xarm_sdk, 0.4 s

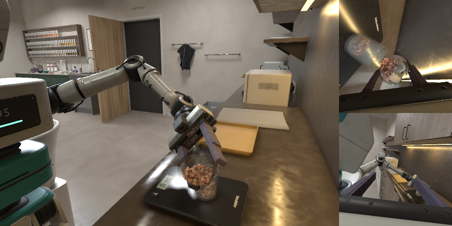R 263 -91 336, 35 93 -7, 93 -35 -1, 128. L 666 88 117, 53 -82 -23, 61 18 77, 64. Camera 766 -261 339, -43 86 -28, 90 44 -2
right.set_servo_cartesian([263.0, -91.5, 335.5, -170.4, -85.9, 59.7])
right.set_gripper_position(850)
left.set_servo_cartesian([666.3, 87.6, 116.5, 106.4, 36.8, 42.8])
left.set_gripper_position(425)

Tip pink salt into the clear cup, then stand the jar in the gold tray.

right.set_servo_cartesian([262.5, -91.7, 335.6, -170.7, -86.0, 59.9])
left.set_servo_cartesian([665.7, 80.8, 106.2, 119.9, 27.3, 49.9])
left.set_gripper_position(385)
